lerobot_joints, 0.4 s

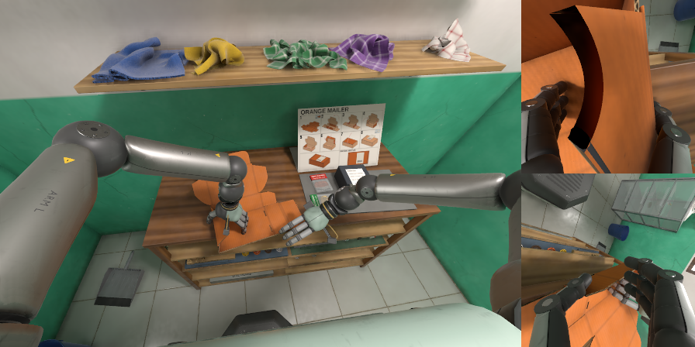R joints 78 59 -117 104 -27 30 14, 405 -147 861, -16 77 -62, -45 50 74, 48, tips 0 -34 145, 23 32 146, 0 32 147, -23 32 147. L joints 91 7 -122 90 -68 -3 72, 490 77 832, 4 18 -98, 18 97 18, 118, tips 0 69 145, 23 -66 147, 0 -67 147, -23 -71 146. Torso joints 782. Base. Head -7 48. Camera 130 -11 1508, 66 -8 -74, -12 -99 0
{"right_j1.pos": 77.6, "right_j2.pos": 59.4, "right_j3.pos": -117.3, "right_j4.pos": 103.9, "right_j5.pos": -27.1, "right_j6.pos": 30.2, "right_j7.pos": 14.0, "right_grip.pos": 38, "right_thumb_x.pos": 0.0, "right_thumb_y.pos": -33.8, "right_thumb_z.pos": 144.8, "right_index_x.pos": 23.0, "right_index_y.pos": 32.0, "right_index_z.pos": 146.5, "right_middle_x.pos": 0.0, "right_middle_y.pos": 31.7, "right_middle_z.pos": 146.6, "right_ring_x.pos": -23.0, "right_ring_y.pos": 31.6, "right_ring_z.pos": 146.6, "left_j1.pos": 90.7, "left_j2.pos": 7.5, "left_j3.pos": -121.9, "left_j4.pos": 90.1, "left_j5.pos": -68.2, "left_j6.pos": -2.8, "left_j7.pos": 72.0, "left_grip.pos": 94, "left_thumb_x.pos": 0.0, "left_thumb_y.pos": 69.1, "left_thumb_z.pos": 145.1, "left_index_x.pos": 23.0, "left_index_y.pos": -65.9, "left_index_z.pos": 146.6, "left_middle_x.pos": 0.0, "left_middle_y.pos": -67.1, "left_middle_z.pos": 146.6, "left_ring_x.pos": -23.0, "left_ring_y.pos": -71.4, "left_ring_z.pos": 145.6, "t1.pos": 782.3, "forward.pos": 0.0, "left.pos": 0.0, "turn_left.pos": 0.0, "pan.pos": -6.7, "tilt.pos": 47.9}

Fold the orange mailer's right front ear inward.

{"right_j1.pos": 78.5, "right_j2.pos": 56.2, "right_j3.pos": -115.1, "right_j4.pos": 101.5, "right_j5.pos": -28.3, "right_j6.pos": 31.1, "right_j7.pos": 16.7, "right_grip.pos": 38, "right_thumb_x.pos": 0.0, "right_thumb_y.pos": -33.9, "right_thumb_z.pos": 144.7, "right_index_x.pos": 23.0, "right_index_y.pos": 32.0, "right_index_z.pos": 146.7, "right_middle_x.pos": 0.0, "right_middle_y.pos": 32.0, "right_middle_z.pos": 146.6, "right_ring_x.pos": -23.0, "right_ring_y.pos": 31.9, "right_ring_z.pos": 146.7, "left_j1.pos": 89.4, "left_j2.pos": 4.3, "left_j3.pos": -123.5, "left_j4.pos": 87.2, "left_j5.pos": -69.7, "left_j6.pos": -3.3, "left_j7.pos": 72.8, "left_grip.pos": 93, "left_thumb_x.pos": 0.0, "left_thumb_y.pos": 67.0, "left_thumb_z.pos": 145.9, "left_index_x.pos": 23.0, "left_index_y.pos": -59.9, "left_index_z.pos": 148.6, "left_middle_x.pos": 0.0, "left_middle_y.pos": -68.7, "left_middle_z.pos": 147.0, "left_ring_x.pos": -23.0, "left_ring_y.pos": -68.1, "left_ring_z.pos": 145.9, "t1.pos": 781.2, "forward.pos": 0.1, "left.pos": 0.0, "turn_left.pos": 0.0, "pan.pos": -6.7, "tilt.pos": 47.9}
